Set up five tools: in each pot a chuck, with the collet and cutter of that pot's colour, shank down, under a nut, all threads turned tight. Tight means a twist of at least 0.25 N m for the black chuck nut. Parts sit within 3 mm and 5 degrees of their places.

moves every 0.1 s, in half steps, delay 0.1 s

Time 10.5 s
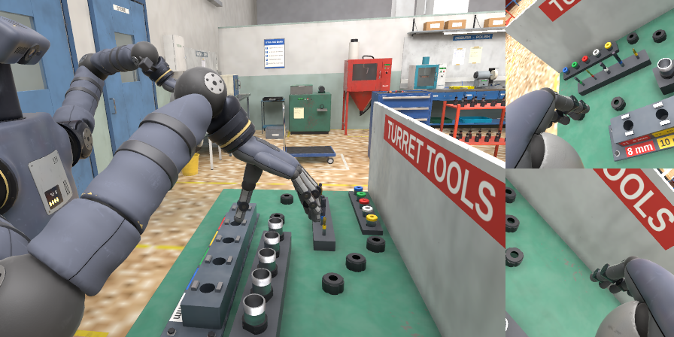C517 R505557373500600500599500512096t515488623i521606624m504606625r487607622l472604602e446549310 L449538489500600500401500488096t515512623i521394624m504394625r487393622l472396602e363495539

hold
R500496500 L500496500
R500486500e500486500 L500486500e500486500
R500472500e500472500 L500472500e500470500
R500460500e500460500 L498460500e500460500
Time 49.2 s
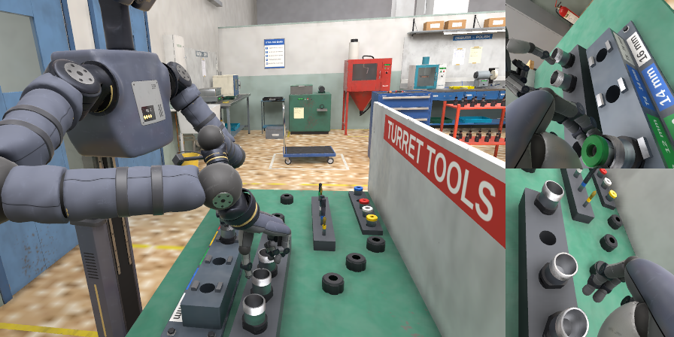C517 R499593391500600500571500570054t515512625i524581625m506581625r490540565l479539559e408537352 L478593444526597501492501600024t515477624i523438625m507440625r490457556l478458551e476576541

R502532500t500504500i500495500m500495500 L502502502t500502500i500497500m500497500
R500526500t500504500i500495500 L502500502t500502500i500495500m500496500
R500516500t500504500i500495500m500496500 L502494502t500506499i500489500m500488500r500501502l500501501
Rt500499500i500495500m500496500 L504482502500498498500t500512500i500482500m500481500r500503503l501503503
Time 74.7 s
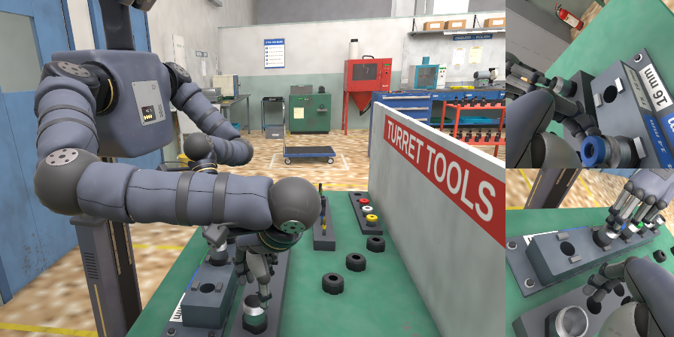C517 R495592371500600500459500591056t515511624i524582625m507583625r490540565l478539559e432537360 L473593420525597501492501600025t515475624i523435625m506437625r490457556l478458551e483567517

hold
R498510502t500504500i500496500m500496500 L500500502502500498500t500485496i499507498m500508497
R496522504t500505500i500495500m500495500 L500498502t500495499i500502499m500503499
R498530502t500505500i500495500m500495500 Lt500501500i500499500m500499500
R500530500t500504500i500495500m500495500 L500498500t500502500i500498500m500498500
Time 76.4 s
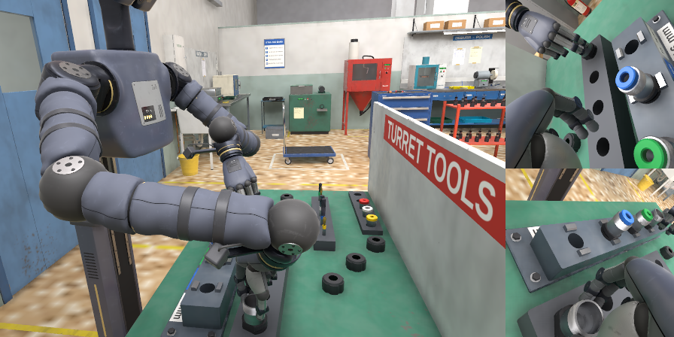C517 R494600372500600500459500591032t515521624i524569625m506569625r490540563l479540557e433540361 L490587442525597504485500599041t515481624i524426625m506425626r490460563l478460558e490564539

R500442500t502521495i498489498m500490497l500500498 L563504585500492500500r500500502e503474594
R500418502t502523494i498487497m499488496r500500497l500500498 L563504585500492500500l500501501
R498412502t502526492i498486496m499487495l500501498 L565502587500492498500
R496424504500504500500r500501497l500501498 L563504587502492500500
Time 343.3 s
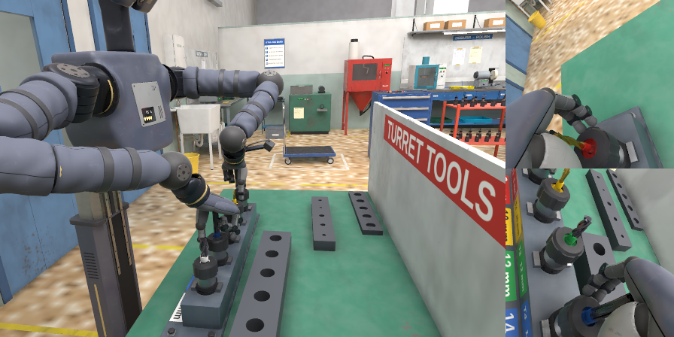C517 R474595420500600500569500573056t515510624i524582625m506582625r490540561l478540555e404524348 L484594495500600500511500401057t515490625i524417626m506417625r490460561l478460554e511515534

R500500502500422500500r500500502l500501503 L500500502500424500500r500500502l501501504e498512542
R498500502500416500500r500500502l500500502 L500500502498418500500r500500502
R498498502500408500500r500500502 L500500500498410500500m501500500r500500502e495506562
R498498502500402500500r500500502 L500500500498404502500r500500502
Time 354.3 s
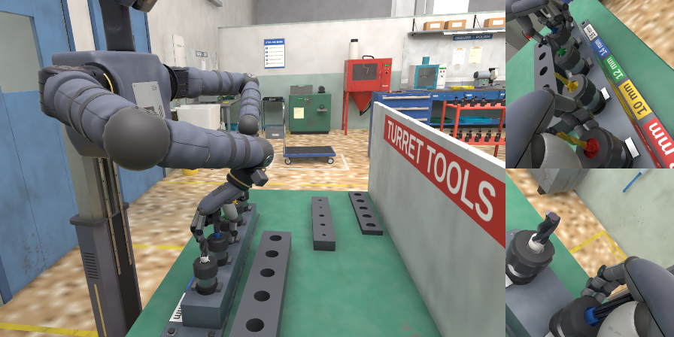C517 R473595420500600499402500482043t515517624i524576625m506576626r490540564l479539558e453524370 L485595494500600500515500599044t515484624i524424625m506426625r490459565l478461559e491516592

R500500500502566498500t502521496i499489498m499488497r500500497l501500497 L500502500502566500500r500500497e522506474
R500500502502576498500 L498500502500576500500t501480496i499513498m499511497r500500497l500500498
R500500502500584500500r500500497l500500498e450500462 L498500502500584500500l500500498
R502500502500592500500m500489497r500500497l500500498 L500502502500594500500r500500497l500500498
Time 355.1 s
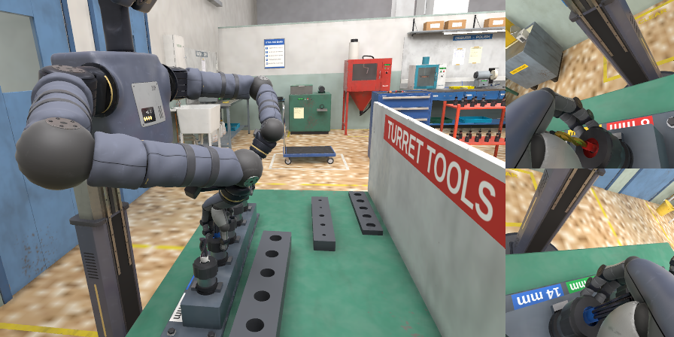C517 R473595420499600499451500587042t516518625i524575625m506575625r491540558l479540552e432526356 L484595494500600500598500518043t515483624i524425626m506427625r490459559l478459553e503519571

R504500502500592498500r499501499l500501499 L502502504500602498500
R504500500502576498500 L502502504500600498500r500499499l500499499e521488414
R504500502502550500500 L504502502500590498500
R504500502500524500500t501521495r500502499l500501499 L504502502502574500500
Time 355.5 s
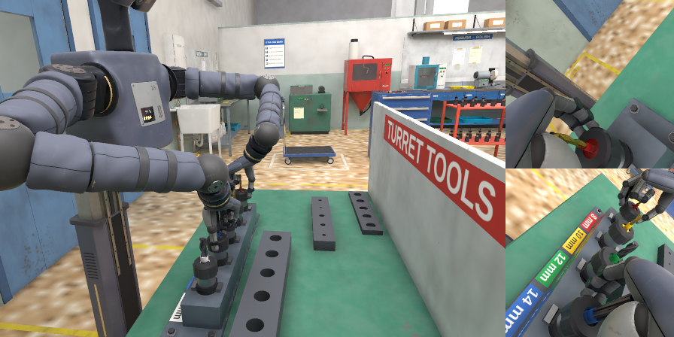C517 R473595420500600500511500599042t515518625i524575625m506575625r490541557l478541551e416523350 L484595495500600500585500447043t514484624i524426626m506427625r490458557l478458552e509518552

R504500502500506500500 L506502502500550500500t501480496r499499499
L506502502500524498500
L504502502500506498500
hold
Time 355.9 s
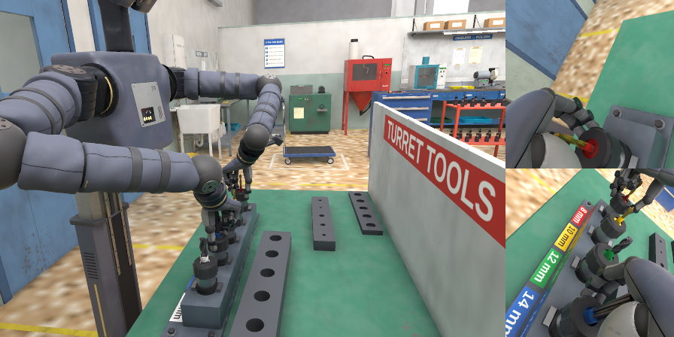C517 R473595421500600500517500599042t516517624i524575625m506575625r490543556l478542551e414523349 L484595495500600500564500423043t514484624i524426626m506427625r490457556l478458551e510518544

hold
hold
R504500500500500500500t501530492i498485497m500486496
R504500500500504500500t501532491i498484497m500485495
R504500500500510500500t501533491i498483497m500484495
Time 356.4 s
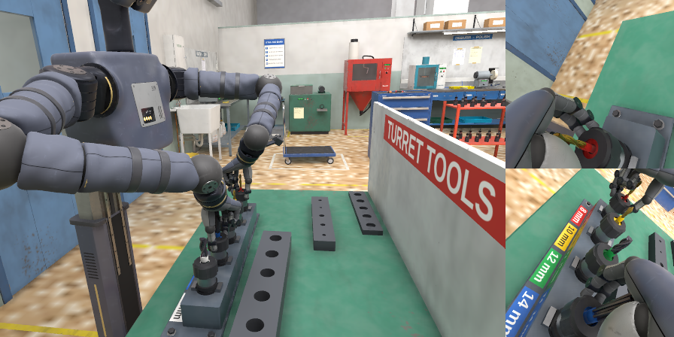C517 R473595420500600500518500598042t516518624i524575625m506575625r490543556l478542550e414523349 L484595495500600501564501423043t514484624i524426626m506427625r489457556l478458551e510518543

R504500500500516500500
R504500500498528500500e484488494 Lt503480496
R504500500498540500500
R504500500500546500500
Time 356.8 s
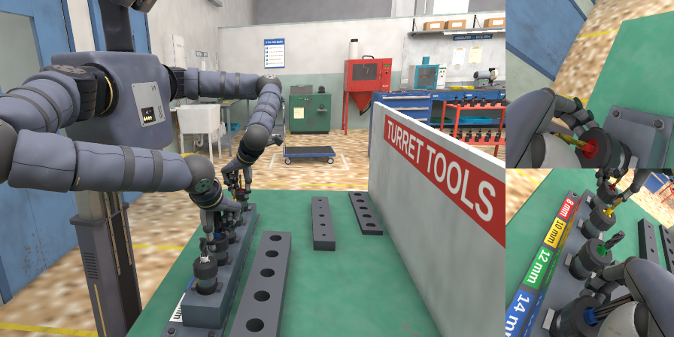C517 R473595421500600500534500594042t514518624i525574626m507575625r490543556l478542550e411522349 L484595495500600501564501423043t514484624i524426626m506427625r489457556l478458551e510518543

R504500500500548500500
R504500498498548500500t504533490i497484496
R506500498498546500500
R506500498500546500500t507533491m499483495
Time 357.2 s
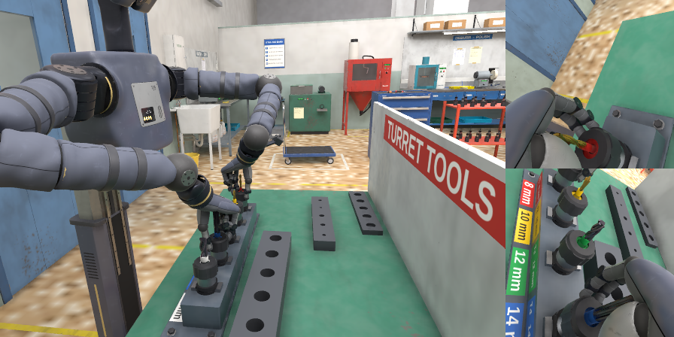C517 R473595421500600500564500577042t512518624i525574625m507575625r490543556l478542550e406522348 L484595495500600501564501423043t514484624i524426626m506427625r489457556l478458551e510518543

R506500498500546500500
R506500498498530498500
Rt511533490
R504500498498504500500
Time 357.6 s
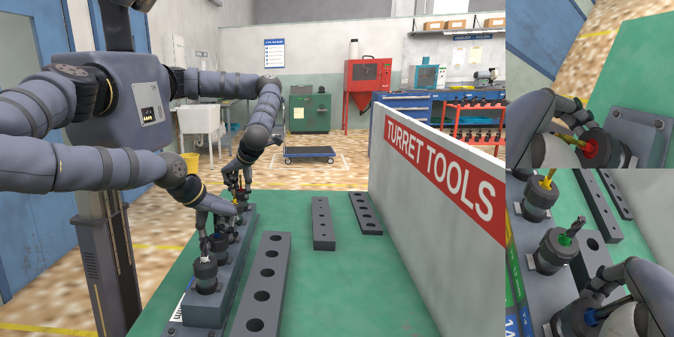C517 R473595421500600501581499559042t510517624i525573625m507575625r490543556l478542550e404523348 L484595495500600501564501423043t514484624i524426626m506427625r489457556l478458551e510518543

hold
Rt512534490
R504500498 Lt504476495i498514497m500512497
Lt504469493i498517496m500515496
Rt513534490 L504502500498502500500t504468492m500515495
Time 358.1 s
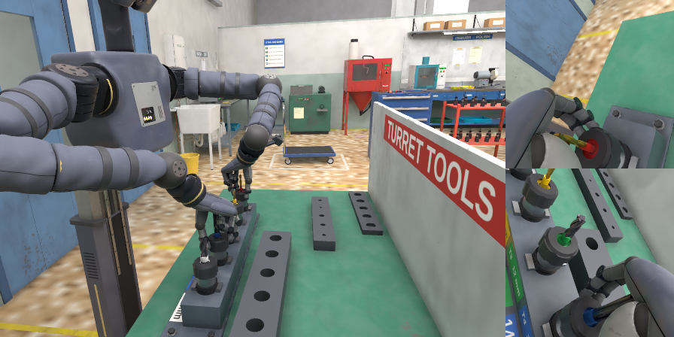C517 R474595421500600500581500559042t511517624i525573625m507575625r490543556l478542550e404524348 L484595495500600501564501423043t514484624i524426626m506427625r489457556l478458551e510517543

L504502500498508500500i499518496
L504502500500516498500
L504502500500528498500e502490478
L504502500498540500500
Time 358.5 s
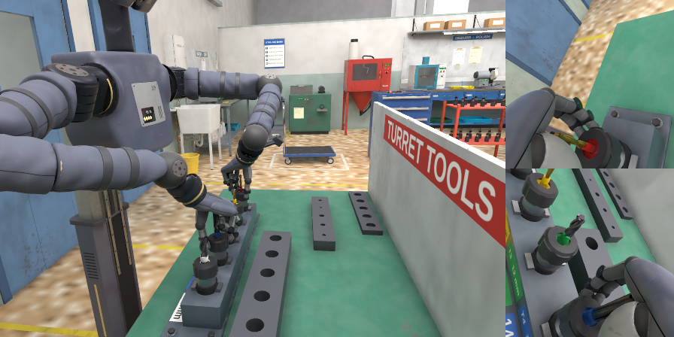C517 R474595420500600500581500559042t513517624i525574625m507574625r490543556l478542550e404524348 L484595495500600500558501419042t514483624i524426626m506427625r489457556l478458551e510517542

L504502500498546500500
Rt512534490i496483496 L504502500500546498500
Rt513534490 L504502500500546498500
L504502500498548500500
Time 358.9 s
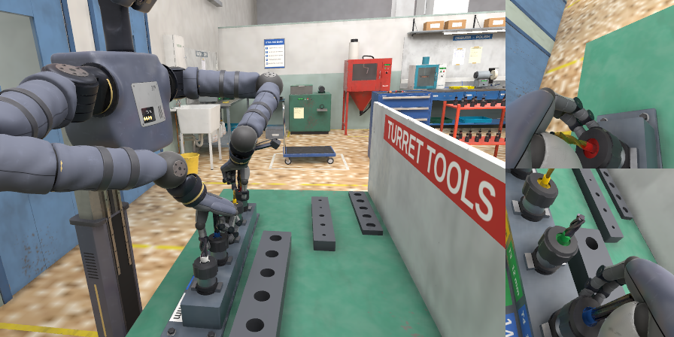C517 R474595420500600500581500559042t513517624i525574625m507574625r490543556l478542550e404524348 L484595495500600501530501405042t516483624i524426626m505428625r489457556l478458551e511516537

L506502500498548500500e500482478
L506502500498544500500t499469491
L504502500498528498500
R502500500500500500500 L502500500500494500500t496469491i498518495
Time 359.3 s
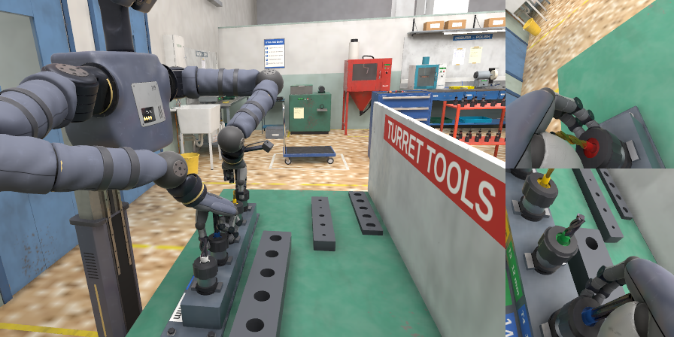C517 R474595420500600500581500559042t514517624i524574625m507574625r490543556l478542550e404524348 L484595495499600500497500400041t520483624i524426626m505428625r489457556l478458551e511513532

hold
Lt495469491
hold
hold
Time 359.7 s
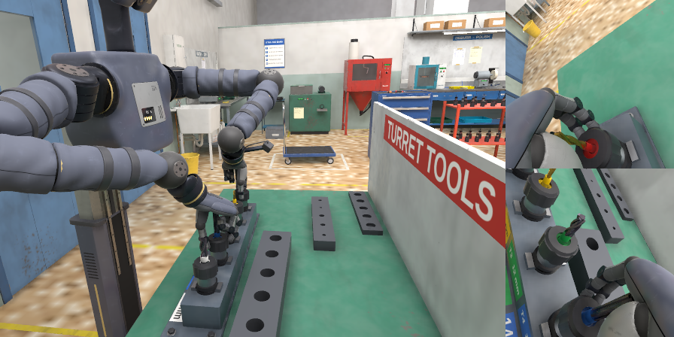C517 R474595420500600500580500560042t515517625i524574625m507574625r490543556l478542550e404523348 L484595495499600501499501400041t518483624i524426625m505428625r489457556l478458551e511513532

R502500500500504500500t509527494i498487498m499489497 Lt497476495i498513497m501511497
R502500500500506500500t503509499i499496499m500496499 L500500500498502498500t498492499i499504499m501504499
Rt500499500i500501500m500501500 Lt500501500i500499500m500499500
Rt500498500i500502500m500502500 L502500500498502500500t500502500i500498500m500498500
Rt501497500i500503500m500504500 Lt500503500i500497500m500497500
